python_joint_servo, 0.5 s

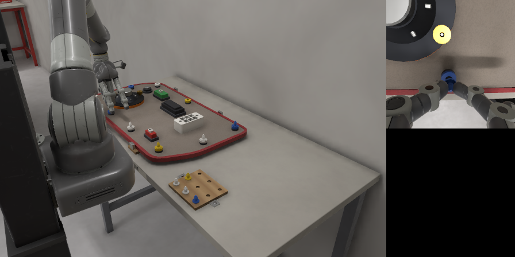R joints -74 38 -7 90 -16 68 132, 278 532 943, 1 -11 -99, 11 -99 11, 5, tips 0 -15 176, 30 101 174, 0 13 178, -30 94 177. Torso joints 762. Base. Camera -52 -757 1516, 43 76 -48, 86 -50 -2
arm.servo_j([-1.294, 0.662, -0.125, 1.576, -0.287, 1.181, 2.311])
arm.gripper.move(0.005)
arm.move_thumb(0.000, -0.015, 0.176)
arm.move_index(0.030, 0.101, 0.174)
arm.move_middle(0.000, 0.013, 0.178)
arm.move_ring(-0.030, 0.094, 0.177)
torso.move(0.762)
base.move(0.000, 0.000, 0.000)

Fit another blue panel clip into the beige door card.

arm.servo_j([-1.290, 0.647, -0.121, 1.622, -0.256, 1.097, 2.336])
arm.gripper.move(0.000)
arm.move_thumb(0.000, 0.006, 0.165)
arm.move_index(0.030, 0.101, 0.173)
arm.move_middle(0.000, -0.019, 0.161)
arm.move_ring(-0.030, 0.096, 0.175)
